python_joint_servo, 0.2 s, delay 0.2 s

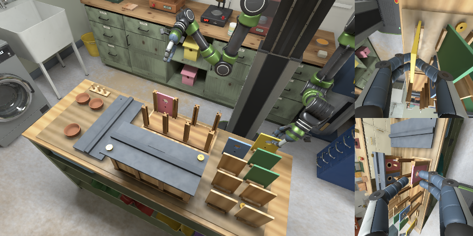R joints 83 2 136 78 -97 125, 309 -543 328, 61 -13 -78, -79 -20 -58, 21, tips 0 -20 145, 12 19 147, -12 19 147. L joints -10 -7 127 10 -83 -162, 432 91 155, -10 -34 -94, 100 -3 -10, 3, tips 0 10 145, 12 -10 147, -12 -10 146. Torso joints 724. Base. Camera 1091 -156 936, -58 -23 -78, -41 91 4
right.servo_j([1.455, 0.039, 2.371, 1.356, -1.685, 2.177])
right.gripper.move(0.021)
right.move_thumb(0.000, -0.020, 0.145)
right.move_index(0.012, 0.019, 0.147)
right.move_middle(-0.012, 0.019, 0.147)
left.servo_j([-0.170, -0.120, 2.224, 0.180, -1.446, -2.819])
left.gripper.move(0.003)
left.move_thumb(0.000, 0.010, 0.145)
left.move_index(0.012, -0.010, 0.147)
left.move_middle(-0.012, -0.010, 0.146)
torso.move(0.724)
base.move(0.000, 0.000, 0.000)

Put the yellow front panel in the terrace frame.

right.servo_j([1.455, 0.039, 2.370, 1.356, -1.684, 2.177])
right.move_index(0.012, 0.019, 0.146)
right.move_middle(-0.012, 0.019, 0.146)
left.servo_j([-0.232, -0.023, 2.290, 0.142, -1.594, -2.753])
left.gripper.move(0.000)
left.move_thumb(0.000, -0.004, 0.138)
left.move_index(0.012, 0.001, 0.142)
left.move_middle(-0.012, 0.002, 0.141)
